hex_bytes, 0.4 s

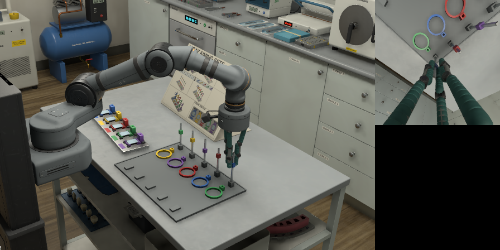R 165 852 1358, 1 100 0, -59 1 81, 16. Base. Camera 951, 1 47 88, 100 -2 0

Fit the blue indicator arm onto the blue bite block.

81893030B800800800E7B800800800
